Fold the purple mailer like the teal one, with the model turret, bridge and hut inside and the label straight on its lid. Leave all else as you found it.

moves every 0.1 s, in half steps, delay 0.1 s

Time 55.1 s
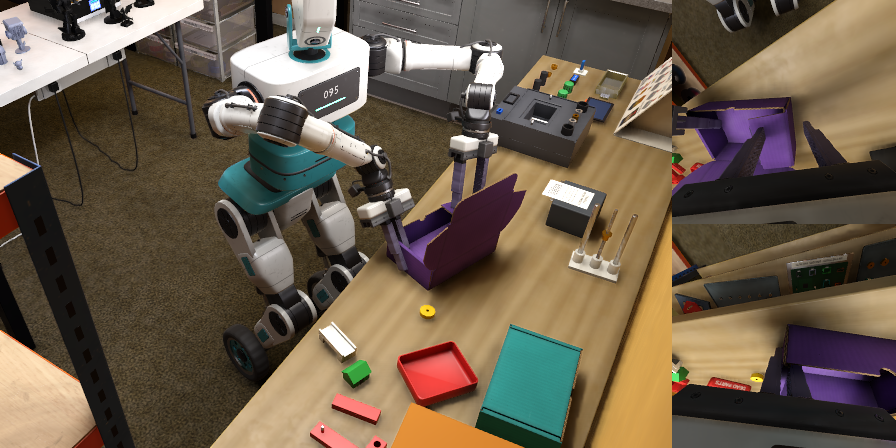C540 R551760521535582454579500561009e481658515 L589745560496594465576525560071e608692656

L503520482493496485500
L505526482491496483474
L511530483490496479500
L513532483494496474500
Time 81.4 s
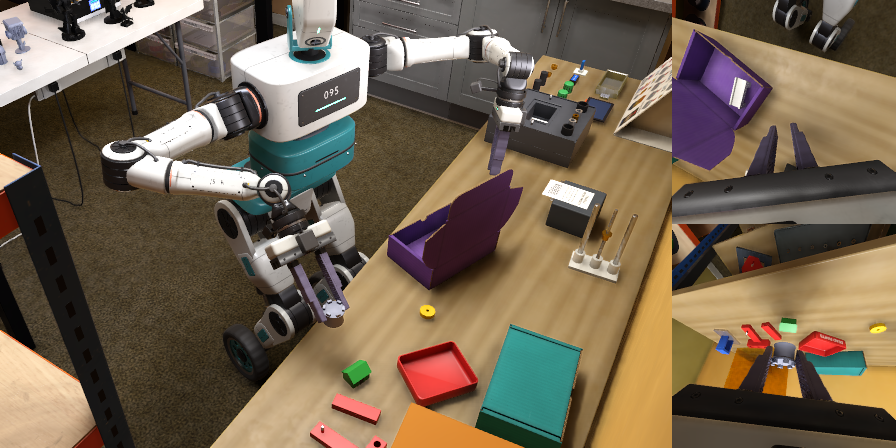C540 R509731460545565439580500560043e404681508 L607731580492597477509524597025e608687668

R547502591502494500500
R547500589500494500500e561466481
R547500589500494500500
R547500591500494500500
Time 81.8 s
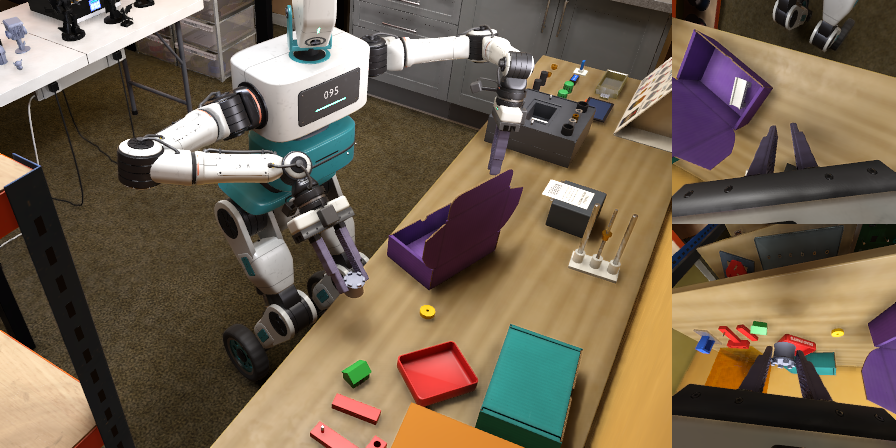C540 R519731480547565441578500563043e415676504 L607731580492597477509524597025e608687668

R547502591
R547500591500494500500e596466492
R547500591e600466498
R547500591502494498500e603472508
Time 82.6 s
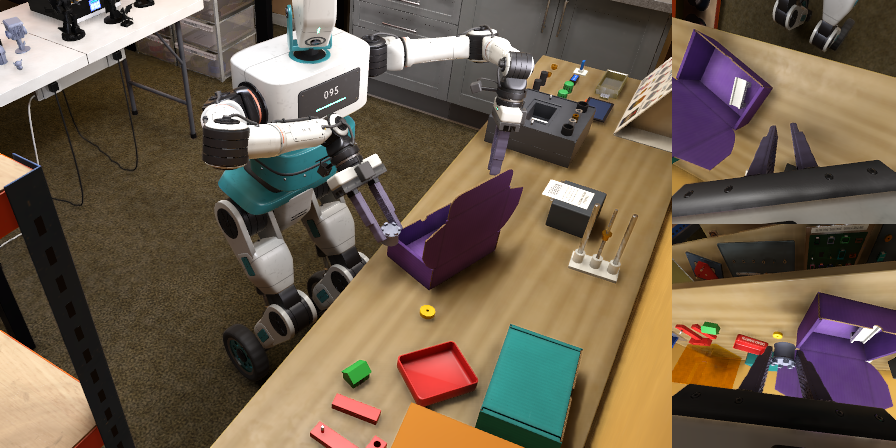C540 R540731519552565444573500568043e458663504 L607731580492597477509524597025e608687668

R549502586500494498500e600488548
R556516572e590506541
R562536547500494500500e575524534
R561554505e545536514
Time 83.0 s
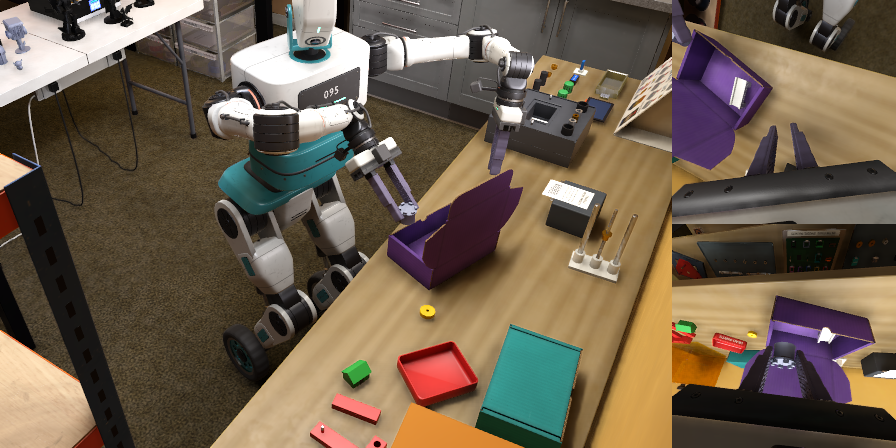C540 R551733537554565446571500571043e481662513 L607731580492597477509524597025e608687668

R556566472e520544494
R551570456e509546489
R547568454e505544488
R541558459500496500500e503538492
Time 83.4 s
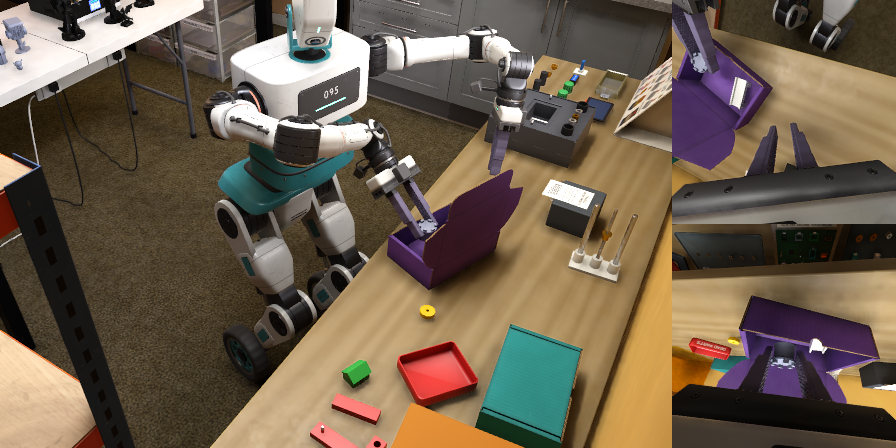C540 R565748533555565447570500572043e489673514 L607731580492597477509524597025e608687668

R533548463e504530496
R524536472
R517528481500500500513
R509514489
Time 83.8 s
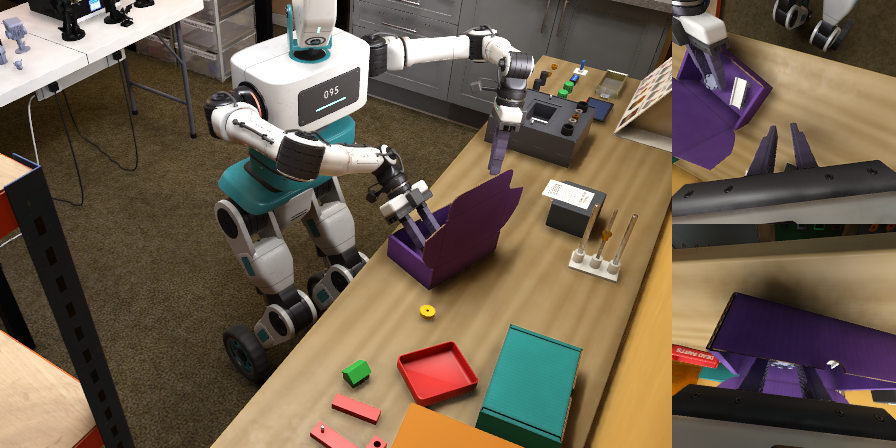C540 R572757527555565448568500573043e489678513 L607731580492597477509524597025e608687668

hold
R500504500
hold
hold
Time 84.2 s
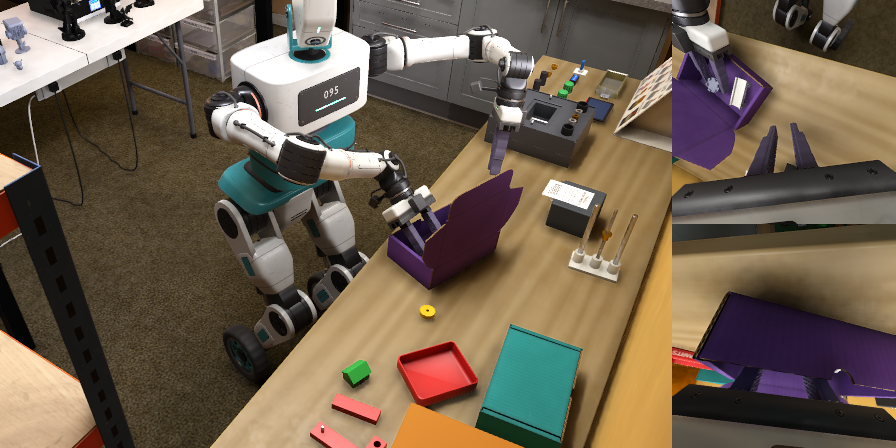C540 R573759526555565447569500573056e490680513 L607731580492597477509524597025e608687668

hold
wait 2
R483480515
R466460531502500502500
R453446544504500502500e484458497
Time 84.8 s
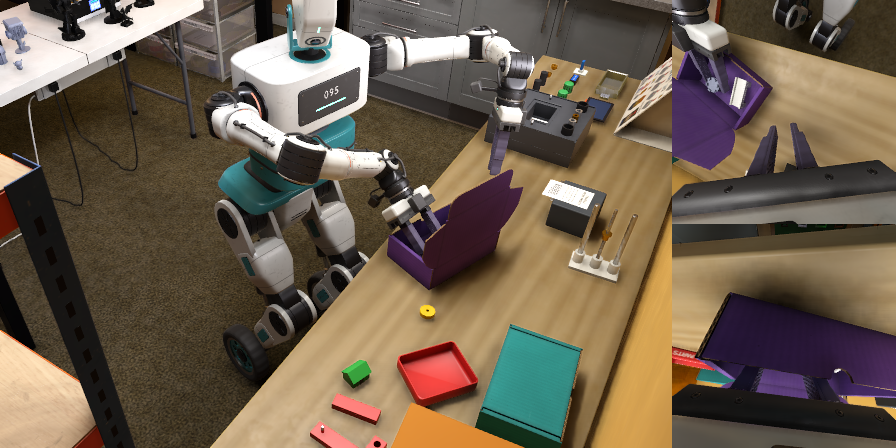C540 R571757527555565447569500573056e489679513 L607731580492597477509524597025e608687668

R447440544504500504500e482454499
R438438533506500506500e470452496
R435442513509502507500
R440460471511502511500
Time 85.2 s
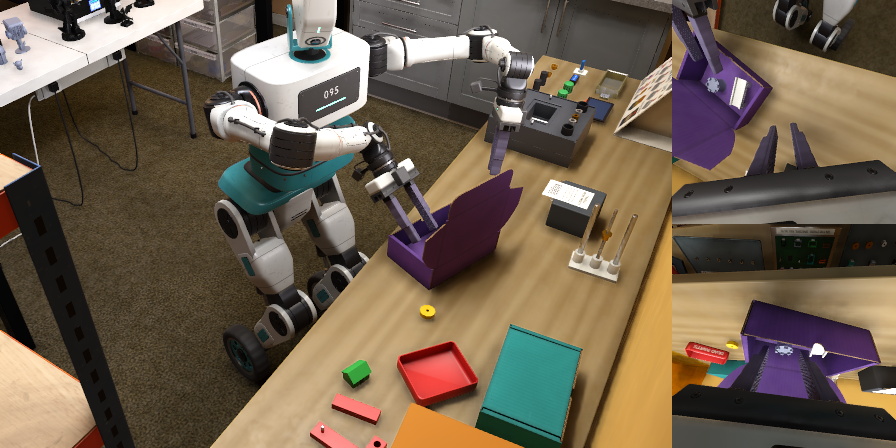C540 R558743536554569451568499573056e481667511 L607731580492597477509524597025e608687668

R449480434513500513500
R457494413513502513500e392498458
R461498409513502511500e399504470
R465498408513502511500e406508477
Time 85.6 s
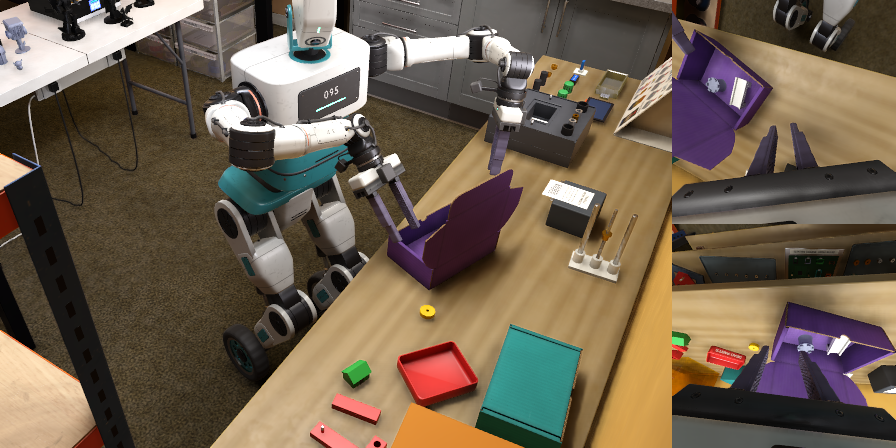C540 R547739522547577457569498572056e459666503 L607731580492597477509524597025e608687668

R465500408511502511500e417510485
R463502409511502513500
R463500409511504513523
R465500408511504511500
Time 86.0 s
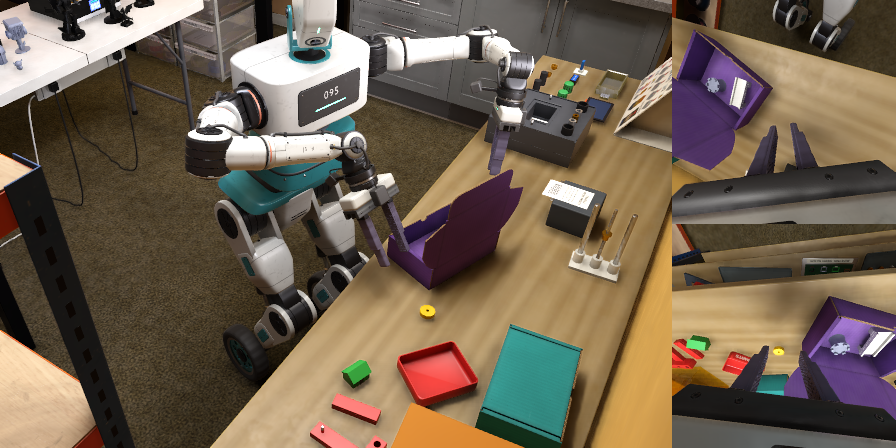C540 R540739504540584463570498571056e445668500 L607731580492597477509524597025e608687668

R465500410511504511500
R463500409511504513500e474506500
R463500409511502513500e484506499
R465498408511502511500e494506498
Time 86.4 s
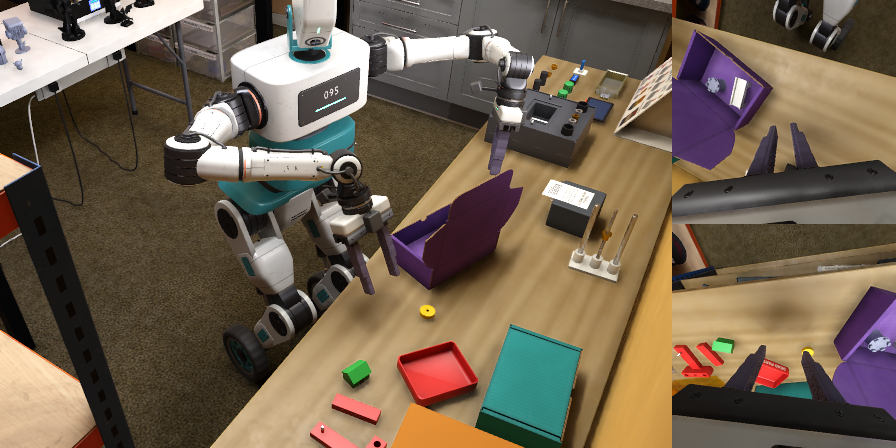C540 R532739485531590471572497569077e436671500 L607731580492597477509524597025e608687668

R465500410511504511500
R463500411509504513500
R465502410509504513500
R469504414509504513500
